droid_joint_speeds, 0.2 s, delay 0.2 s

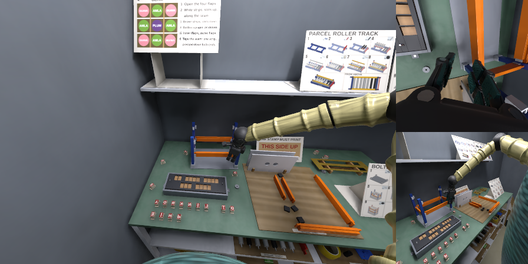R joints 119 33 41 110 85 44 5, 762 -150 182, 30 5 -95, 90 -35 26, 41. Torso joints 790. Base. Camera 138 8 805, 81 8 -58, 10 -100 0

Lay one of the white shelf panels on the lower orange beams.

[0.04, 0.50, -0.34, 0.34, -1.54, -0.08, 1.77, 0.61, -0.002, 0.000, 0.000, 0.00]
